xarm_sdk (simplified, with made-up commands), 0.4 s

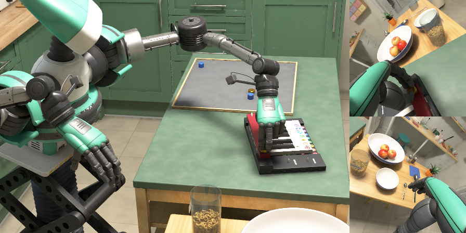R 402 -332 218, 1 0 -100, 100 1 1, 96, tips 15 -12 123, 21 106 124, 4 106 125, -13 107 122, -28 104 102. L 626 166 70, 1 -1 -100, -44 90 -2, 8, tips 14 -36 123, 24 -57 125, 6 -62 125, -10 -43 56, -22 -42 51. Base. Camera 1086 -1215 915, -42 78 -46, 89 45 -4
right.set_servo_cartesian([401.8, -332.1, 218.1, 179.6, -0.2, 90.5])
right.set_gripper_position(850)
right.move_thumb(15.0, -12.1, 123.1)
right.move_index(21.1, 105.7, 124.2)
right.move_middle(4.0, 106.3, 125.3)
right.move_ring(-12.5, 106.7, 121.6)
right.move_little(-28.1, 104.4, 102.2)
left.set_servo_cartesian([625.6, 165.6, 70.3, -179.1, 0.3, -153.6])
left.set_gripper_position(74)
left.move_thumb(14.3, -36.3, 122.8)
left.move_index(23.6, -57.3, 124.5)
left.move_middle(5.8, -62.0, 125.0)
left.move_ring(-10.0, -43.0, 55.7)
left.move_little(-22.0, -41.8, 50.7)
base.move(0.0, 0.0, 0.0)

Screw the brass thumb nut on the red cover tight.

right.set_servo_cartesian([402.6, -331.9, 218.2, 179.7, -0.2, 90.5])
right.move_thumb(14.9, -12.0, 123.1)
left.set_servo_cartesian([625.8, 168.2, 64.4, -179.9, 0.2, -171.2])
left.set_gripper_position(0)
left.move_thumb(15.9, -37.7, 122.7)
left.move_index(22.6, -56.6, 124.5)
left.move_middle(5.9, -57.5, 123.5)
left.move_ring(-10.3, -42.4, 55.8)
left.move_little(-21.3, -41.1, 51.2)
base.move(0.1, -0.1, 0.0)
